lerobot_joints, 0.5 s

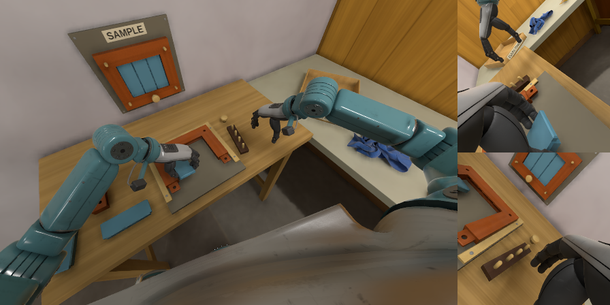R joints 32 63 -35 125 50 -66 29, 442 -267 973, 1 0 -100, 94 35 1, 75, tips 15 2 124, 21 91 125, 4 92 125. L joints 40 22 -46 110 55 -80 -18, 406 24 937, 0 0 -100, -25 97 0, 45, tips 15 -15 124, 21 -76 125, 4 -74 124. Torso joints 358. Base. Camera 118 -25 1403, 54 -19 -82, -33 -94 0
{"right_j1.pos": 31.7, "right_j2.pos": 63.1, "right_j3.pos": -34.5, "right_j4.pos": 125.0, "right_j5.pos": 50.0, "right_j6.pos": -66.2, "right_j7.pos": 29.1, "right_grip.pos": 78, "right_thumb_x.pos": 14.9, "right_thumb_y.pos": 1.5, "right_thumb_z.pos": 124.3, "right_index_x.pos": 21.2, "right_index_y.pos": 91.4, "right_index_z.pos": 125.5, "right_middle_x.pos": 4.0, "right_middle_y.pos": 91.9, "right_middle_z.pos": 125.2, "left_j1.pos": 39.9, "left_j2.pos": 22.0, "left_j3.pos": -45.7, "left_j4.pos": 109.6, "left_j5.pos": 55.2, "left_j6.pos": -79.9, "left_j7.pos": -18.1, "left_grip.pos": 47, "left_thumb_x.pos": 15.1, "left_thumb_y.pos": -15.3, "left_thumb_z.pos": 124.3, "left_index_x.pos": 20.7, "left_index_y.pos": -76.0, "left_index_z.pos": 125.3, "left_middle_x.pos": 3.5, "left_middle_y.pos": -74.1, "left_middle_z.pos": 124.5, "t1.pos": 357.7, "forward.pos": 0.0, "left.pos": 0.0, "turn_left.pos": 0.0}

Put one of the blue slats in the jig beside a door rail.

{"right_j1.pos": 31.7, "right_j2.pos": 63.1, "right_j3.pos": -34.5, "right_j4.pos": 125.1, "right_j5.pos": 50.0, "right_j6.pos": -66.2, "right_j7.pos": 29.2, "right_grip.pos": 79, "right_thumb_x.pos": 15.0, "right_thumb_y.pos": 1.6, "right_thumb_z.pos": 124.3, "right_index_x.pos": 21.2, "right_index_y.pos": 91.6, "right_index_z.pos": 125.5, "right_middle_x.pos": 3.9, "right_middle_y.pos": 92.6, "right_middle_z.pos": 125.4, "left_j1.pos": 40.0, "left_j2.pos": 22.0, "left_j3.pos": -45.6, "left_j4.pos": 109.6, "left_j5.pos": 55.3, "left_j6.pos": -80.0, "left_j7.pos": -18.1, "left_grip.pos": 32, "left_thumb_x.pos": 18.1, "left_thumb_y.pos": -48.5, "left_thumb_z.pos": 115.5, "left_index_x.pos": 20.1, "left_index_y.pos": -50.4, "left_index_z.pos": 118.3, "left_middle_x.pos": 3.9, "left_middle_y.pos": -65.1, "left_middle_z.pos": 122.2, "t1.pos": 357.7, "forward.pos": -39.8, "left.pos": -11.4, "turn_left.pos": 0.1}
